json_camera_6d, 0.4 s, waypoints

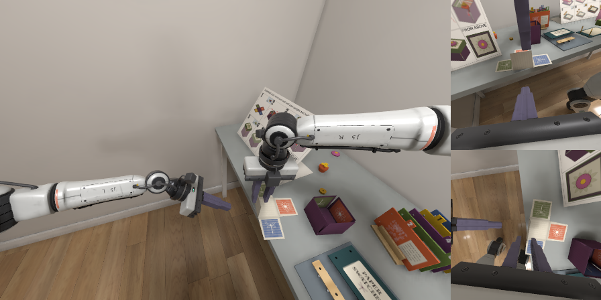R 112 154 485, -2 75 66, 100 -1 4, 26. L 5 207 548, 79 45 43, 4 65 -76, 0. Base. Camera 1315, 0 -76 -65
{"right": {"position": [0.112, 0.154, 0.485], "rotation": [-0.039, -0.657, 0.753, 0.999, -0.012, 0.041], "gripper": 0.026}, "left": {"position": [0.005, 0.207, 0.548], "rotation": [0.615, -0.614, -0.495, 0.041, 0.651, -0.758], "gripper": 0.000}, "base": [0.000, 0.000, 0.000]}

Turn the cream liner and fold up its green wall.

{"right": {"position": [0.117, 0.177, 0.503], "rotation": [-0.047, -0.650, 0.758, 0.999, -0.017, 0.048], "gripper": 0.026}, "left": {"position": [0.003, 0.249, 0.551], "rotation": [0.616, -0.617, -0.490, 0.049, 0.651, -0.757], "gripper": 0.000}, "base": [0.000, 0.000, 0.000]}
